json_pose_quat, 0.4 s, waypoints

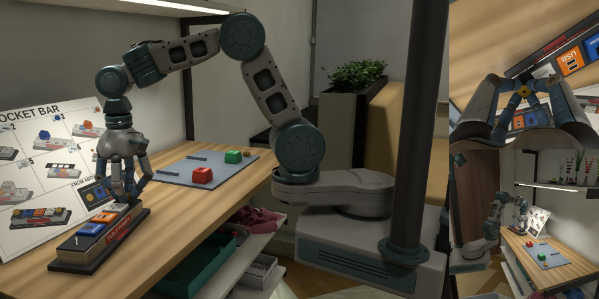R 517 333 65, 0 0 -100, 82 57 0, 20, tips 0 -20 155, 20 0 156, 0 19 156, -19 0 156. Base. Camera -160 871 392, 56 -78 -26, -82 -58 -2
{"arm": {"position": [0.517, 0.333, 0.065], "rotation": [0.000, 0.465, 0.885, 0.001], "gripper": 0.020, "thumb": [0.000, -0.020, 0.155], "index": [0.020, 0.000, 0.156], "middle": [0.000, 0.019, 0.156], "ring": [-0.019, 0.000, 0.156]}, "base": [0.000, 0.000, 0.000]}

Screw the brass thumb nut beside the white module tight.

{"arm": {"position": [0.517, 0.334, 0.066], "rotation": [0.000, 0.816, 0.579, 0.000], "gripper": 0.005, "thumb": [0.000, -0.006, 0.149], "index": [-0.003, 0.000, 0.143], "middle": [0.000, -0.005, 0.142], "ring": [0.004, 0.000, 0.142]}}
